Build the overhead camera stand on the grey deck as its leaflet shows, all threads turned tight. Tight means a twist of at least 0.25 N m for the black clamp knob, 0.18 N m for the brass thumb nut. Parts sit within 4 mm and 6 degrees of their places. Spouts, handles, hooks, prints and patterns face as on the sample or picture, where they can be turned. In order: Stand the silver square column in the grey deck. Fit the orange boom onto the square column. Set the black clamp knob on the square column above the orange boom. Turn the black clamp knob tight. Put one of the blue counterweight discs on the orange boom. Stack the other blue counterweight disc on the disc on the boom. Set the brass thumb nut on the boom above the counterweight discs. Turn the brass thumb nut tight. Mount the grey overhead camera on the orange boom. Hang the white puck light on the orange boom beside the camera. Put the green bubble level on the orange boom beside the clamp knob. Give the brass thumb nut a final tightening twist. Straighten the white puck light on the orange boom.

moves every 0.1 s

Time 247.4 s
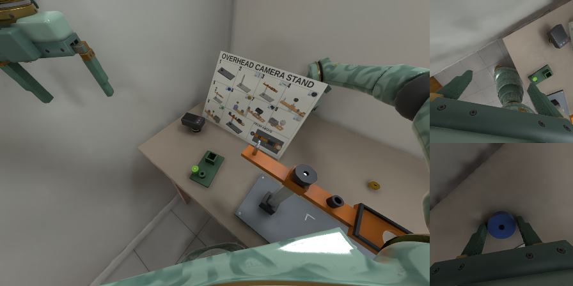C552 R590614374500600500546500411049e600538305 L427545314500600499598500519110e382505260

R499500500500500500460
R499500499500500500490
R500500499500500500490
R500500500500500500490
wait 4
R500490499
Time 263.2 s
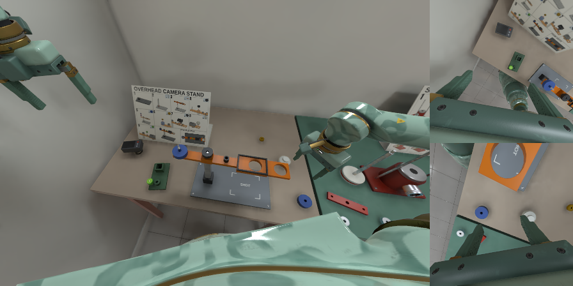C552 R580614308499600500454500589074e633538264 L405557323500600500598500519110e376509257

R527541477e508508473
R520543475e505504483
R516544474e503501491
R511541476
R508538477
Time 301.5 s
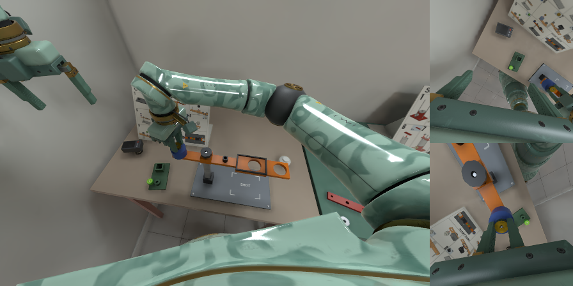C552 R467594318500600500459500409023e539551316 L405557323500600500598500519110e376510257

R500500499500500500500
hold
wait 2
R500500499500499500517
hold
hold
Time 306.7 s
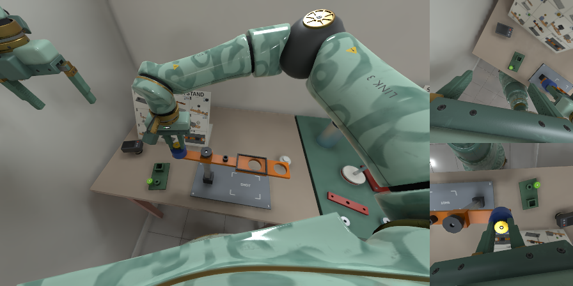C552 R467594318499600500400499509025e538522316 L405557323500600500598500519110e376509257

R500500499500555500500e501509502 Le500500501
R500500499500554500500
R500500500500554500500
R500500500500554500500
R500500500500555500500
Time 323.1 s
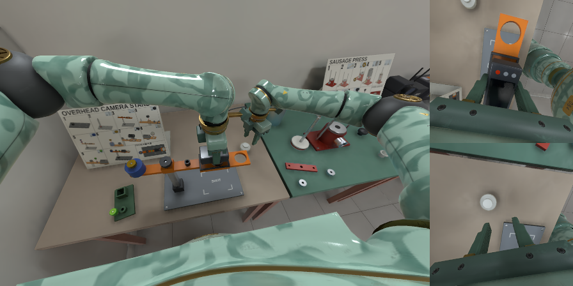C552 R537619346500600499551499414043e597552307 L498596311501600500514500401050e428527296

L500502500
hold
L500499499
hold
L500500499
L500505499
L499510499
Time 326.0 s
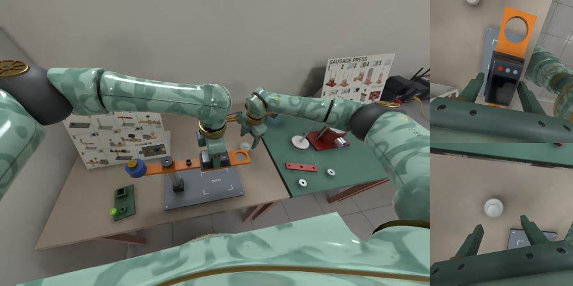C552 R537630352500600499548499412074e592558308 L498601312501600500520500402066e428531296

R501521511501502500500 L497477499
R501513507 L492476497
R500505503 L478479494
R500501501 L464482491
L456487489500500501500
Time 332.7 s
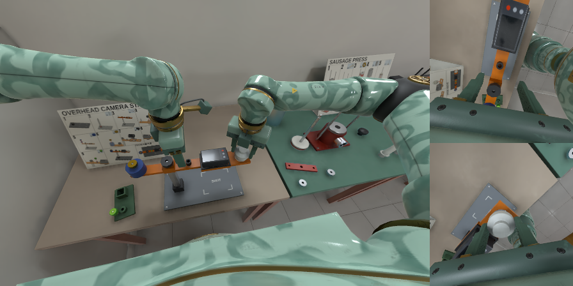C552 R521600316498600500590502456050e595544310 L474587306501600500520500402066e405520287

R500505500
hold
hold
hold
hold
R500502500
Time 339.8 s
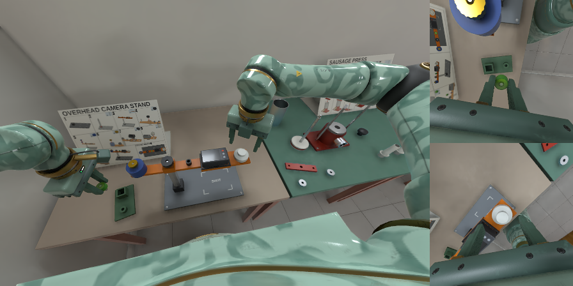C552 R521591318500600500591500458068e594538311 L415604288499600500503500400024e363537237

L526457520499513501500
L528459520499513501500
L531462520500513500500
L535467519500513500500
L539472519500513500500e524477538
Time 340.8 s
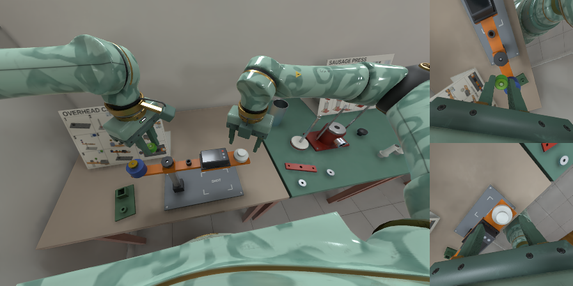C552 R521592318500600500591500458068e594538311 L457582307498600499458498409024e390521278

L548520507500509500500
L543524504500506500500
L537526503501504499500
L525522501
L515516499
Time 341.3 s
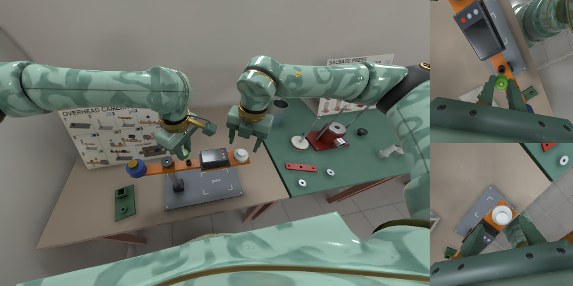C552 R521592318500600500591500458068e594538311 L476594309497600499450498414024e407528290

L506508499
hold
L500500500
hold
L500501499
L499502498499500500500
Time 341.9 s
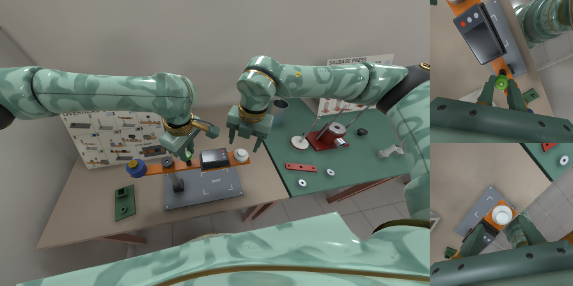C552 R521592318500600500591500458068e594539311 L477595309498600499450498413024e409530291

L499504498
L499506498
L500506499
L500506499
L500505500
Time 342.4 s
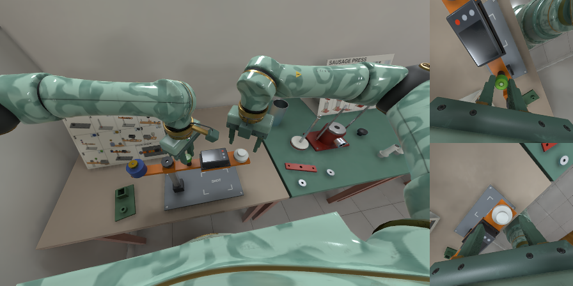C552 R521592318500600500591500458068e594539311 L477599308498600499450498413024e409532291

hold
hold
L500500499
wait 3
L500502500
L500504500
L500505499
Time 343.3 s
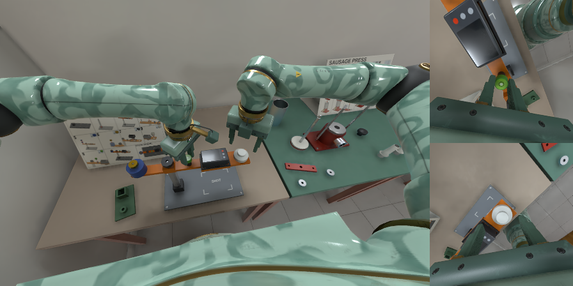C552 R521592318500600500591500458068e594539311 L476600308498600499450498413024e409534291

L500504499
hold
hold
hold
L500500500500500500524
hold
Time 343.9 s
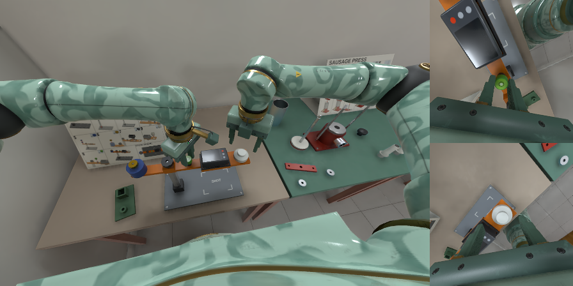C552 R521592318500600500591500458068e594539311 L476601308498600499450498413033e409534291

hold
L500499499
hold
hold
L500495500
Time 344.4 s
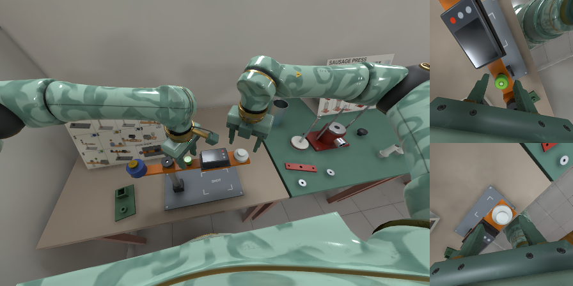C552 R521592318500600500591500458068e594539311 L476601308498600499450498413048e409534291

L500488500
L497482499500496500500
L490481497500490500500
L479482496500481499500
L468485494501471499500
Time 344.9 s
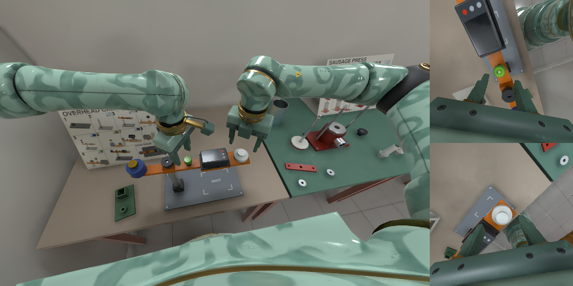C552 R521592318500600500591500458068e594539311 L472593307499600499464498407048e404527288

L463488493501465500500
L462491492500463500500
L462493493500461500500
L462493493500461500500
L462495493500463500500
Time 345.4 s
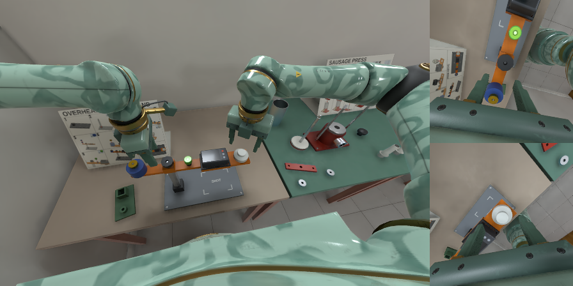C552 R521592318500600500591500458068e594539311 L452588304500600500532500405048e387519275

L462498493500466499500
L467501494500473500500
L475502496500482500500
L486501498500491500500
L494500499
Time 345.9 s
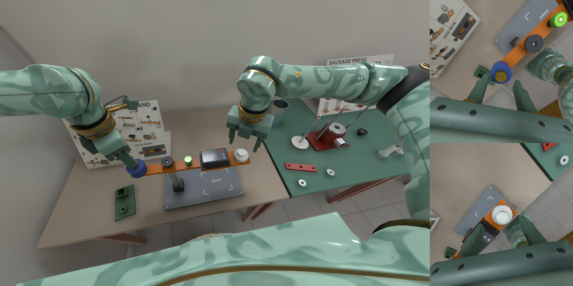C552 R521592318500600500591500458068e594539311 L437588301501600500568499427048e377518263

hold
hold
hold
L501508500500500501500
L502516500
L502518500
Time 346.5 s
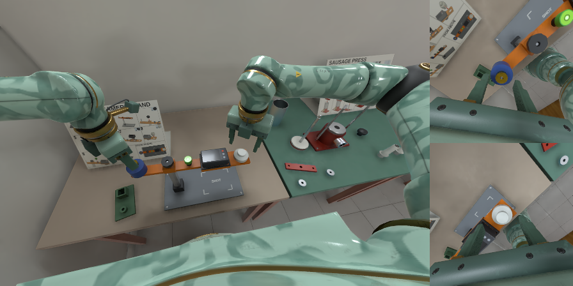C552 R521592318500600500591500458068e594539311 L437592301500600500569500427048e377520264

L500515500
L500508499
hold
hold
hold
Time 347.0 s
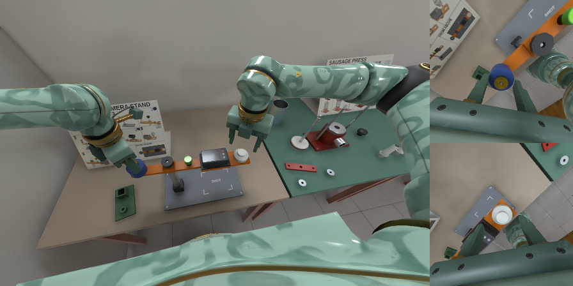C552 R521592318500600500591500458068e594539311 L437596301500600500569500427048e377522265

L500500500500500500497
hold
L500499500500500500497
hold
L500500499500500500497
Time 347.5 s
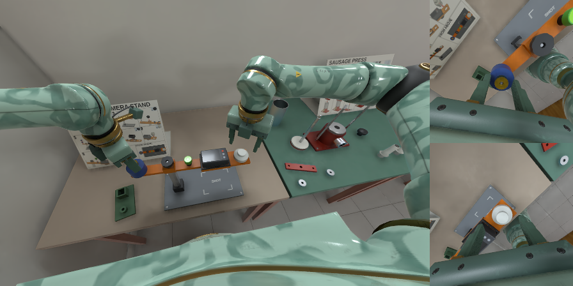C552 R521592318500600500591500458068e594539311 L437596301500600500569500427039e377522265

L500500499
L500500499500500500497
hold
L500499500500500500497
hold
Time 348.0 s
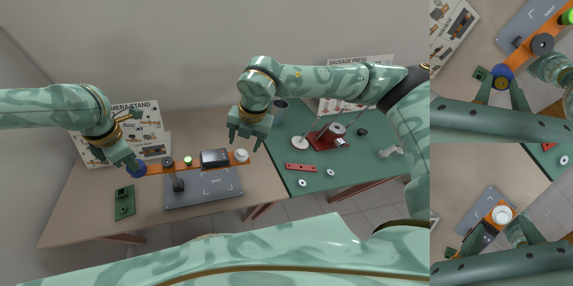C552 R521592318500600500591500458068e594539311 L437596301500600500569500427033e377522265

L500500500500500500497
hold
L501500499500500500497
hold
L500499500500500500497
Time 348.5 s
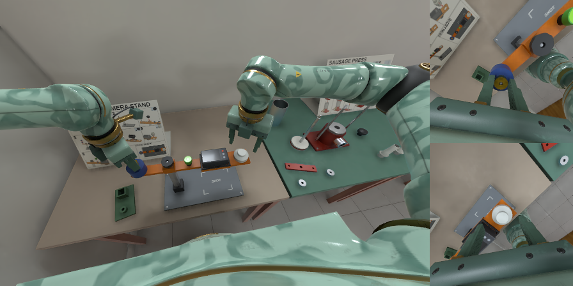C552 R521592318500600500591500458068e594539311 L437596301500600500569500427025e377522265

hold
L500499500500500500497
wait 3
L499500499
L498500499
L497501499
L496501499500500499500
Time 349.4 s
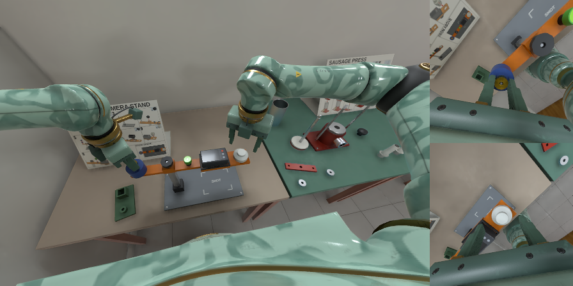C552 R521592318500600500591500458068e594539311 L436596301500600500569500427025e377523264

L496502499
L496502499
L496502499
L497502499500500500500
L498501499
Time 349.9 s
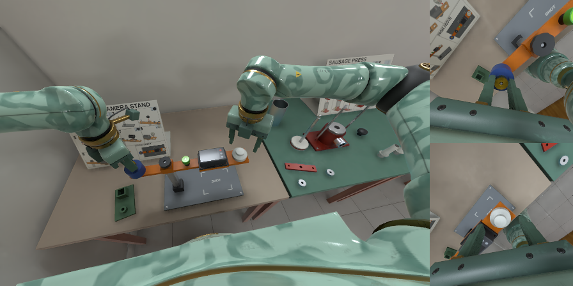C552 R521592318500600500591500458068e594539311 L435597301502600500569499427025e375524263

L499500499
L501500500
L502499500
L502499500500499500500
L501499499
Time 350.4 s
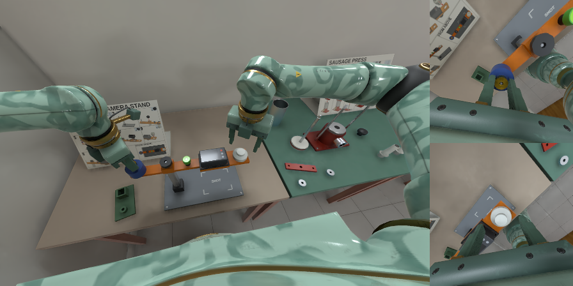C552 R521592318500600500591500458068e594539311 L436596301502600500569499428025e376523263

L501499499
hold
hold
hold
L500499500
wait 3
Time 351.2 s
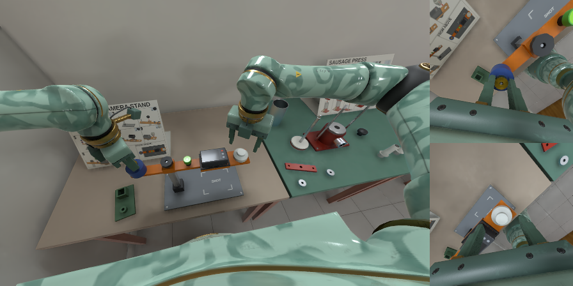C552 R521592318500600500591500458068e594539311 L436596301502600500569499428025e376523264

L500500499500500500517
hold
hold
hold
hold
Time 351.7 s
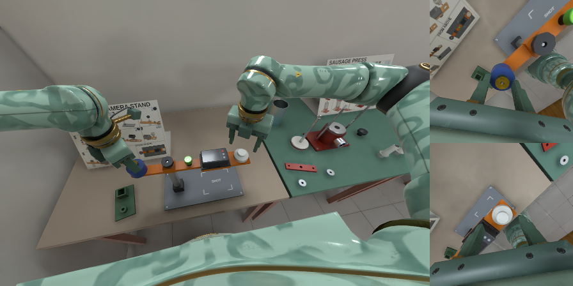C552 R521592318500600500591500458068e594539311 L436596301502600500569499428042e376523264

hold
L500495499
L500489499
L497479498
L493469496
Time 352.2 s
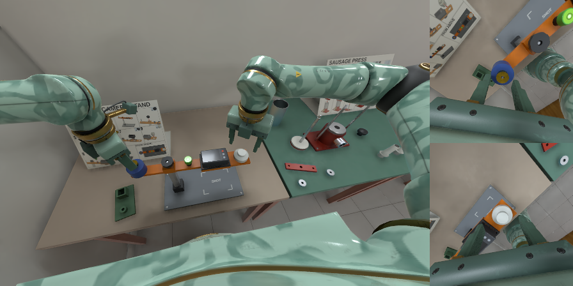C552 R521592318500600500591500458068e594538311 L435590300502600500569499428042e376521262

L489463492
L487463489
L488469489
L491479492
L495488495
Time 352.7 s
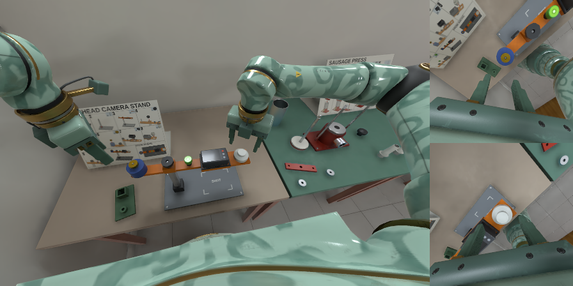C552 R521592318500600500591500458068e594539311 L430574296502600500569499428042e372514252

L498495498
hold
hold
hold
L502504501500495500506
L504508502500489500500
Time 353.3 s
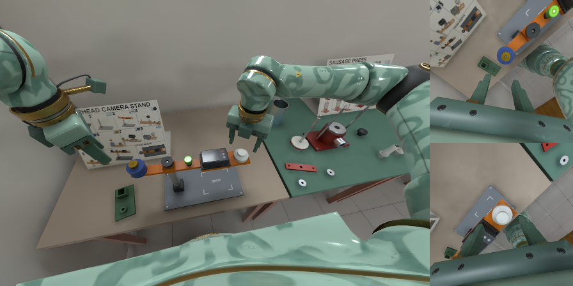C552 R521592318500600500591500458068e594539311 L430574296502600500571499430048e372513252

L506512504500481500500
L508514505500474501500
L509516506500468501500
L509516506500466500500
L508516506500468500500
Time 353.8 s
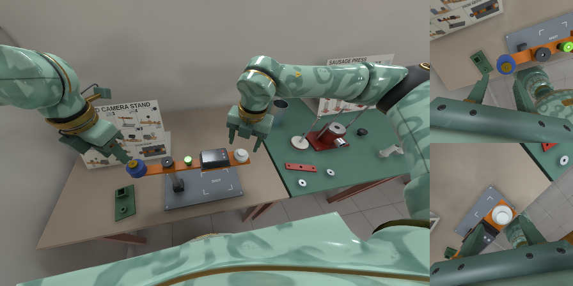C552 R521592318500600500591500458068e594538311 L434582299500600500596500472048e376512258

L507515505500471500500
L506512504500479500500
L505508503500487500500
L503504501500494500500
L501501500501498500500
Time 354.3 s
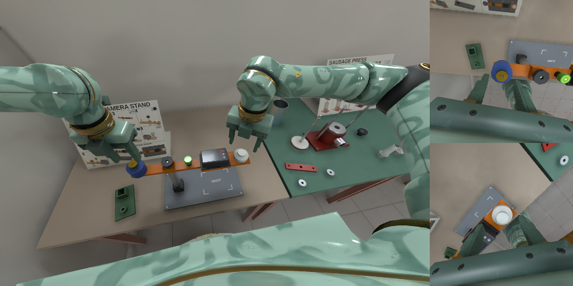C552 R521592318500600500591500458068e594538311 L437588301499600499600501506048e379511263

hold
hold
L501508499500500499500
L501516499
L500517499
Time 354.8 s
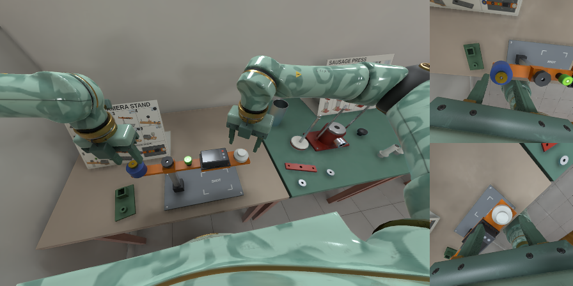C552 R521592318500600500591500458068e594539311 L437592301500600500600500506048e379514264

L500514500
L501508499
hold
L500500499
hold
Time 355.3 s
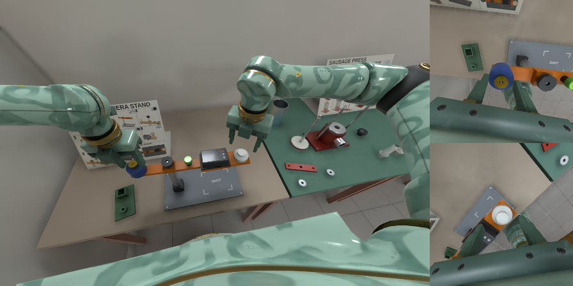C552 R521592318500600500591500458068e594539311 L437596301500600500600500506048e379516265

hold
hold
L500499500500500500497
hold
L500500500500500500497
hold
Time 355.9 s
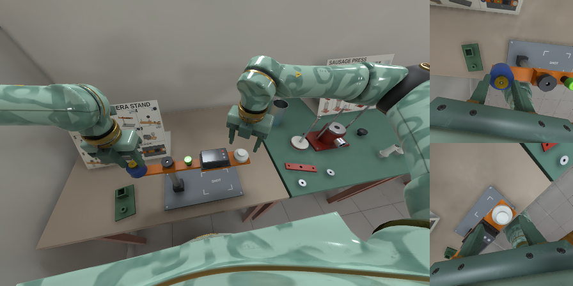C552 R521592318500600500591500458068e594539311 L437596301500600500600500506042e379516265

L500500499500500500497
hold
L500499499500500500497
hold
L500499500500500500497
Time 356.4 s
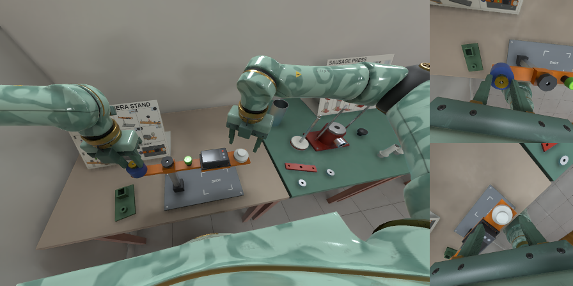C552 R521592318500600500591500458068e594539311 L437596301500600500600500506033e379516265

hold
L501500500500500500497
hold
L500500499500500500497
hold
